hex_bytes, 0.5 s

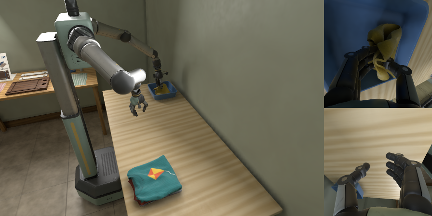R -151 743 1035, 5 98 17, -94 11 -33, 39, tips 0 -29 145, 23 27 147, 0 27 147, -23 28 147. L -7 835 1545, 18 92 -36, 31 -40 -86, 9, tips 0 12 144, 23 -9 145, 0 -14 147, -23 -9 145. Base. Camera 897, 0 57 82, 100 0 0

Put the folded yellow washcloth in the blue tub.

800800800800800800B0D8008008008008008008008008008008008007F576687A7A1811809FFF800800800800800800800800800800800800800800800
